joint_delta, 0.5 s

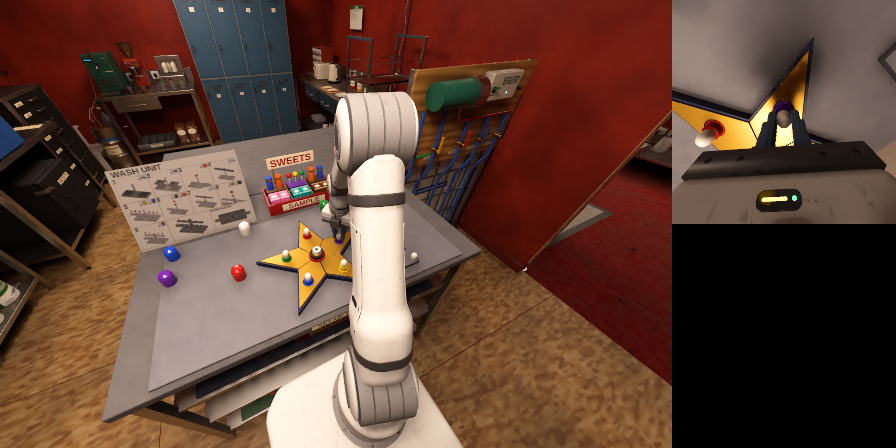R joints 18 23 114 0 41 30, 509 -149 941, 1 0 -100, -74 -67 0, 20. Torso joints 492. Base. Camera -1 113 1529, 66 -32 -68, -44 -90 0

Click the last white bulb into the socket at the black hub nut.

R500500496500509500511 B500500500
